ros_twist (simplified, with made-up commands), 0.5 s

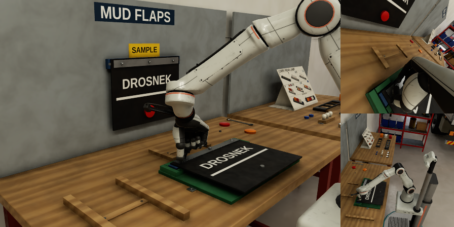R 624 107 43, 1 1 -100, 42 -91 -1, 3, tips 25 49 155, 25 84 157, 9 63 100, -14 56 91, -30 55 82. Base. Camera -71 893 460, 68 -70 -23, -71 -70 1

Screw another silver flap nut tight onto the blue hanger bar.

twist: {linear: {x: 0.002, y: 0.002, z: 0.000}, angular: {x: -0.02, y: 0.00, z: 1.58}}
gripper: {position: 0.002}
thumb: {thumb_x: 0.000, thumb_y: 0.000, thumb_z: 0.000}
index: {index_x: 0.000, index_y: 0.000, index_z: 0.000}
middle: {middle_x: 0.000, middle_y: -0.003, middle_z: 0.006}
ring: {ring_x: 0.001, ring_y: 0.001, ring_z: 0.005}
little: {little_x: 0.000, little_y: 0.002, little_z: 0.002}
cmd_vel: {linear: {x: 0.000, y: 0.000}, angular: {z: 0.000}}
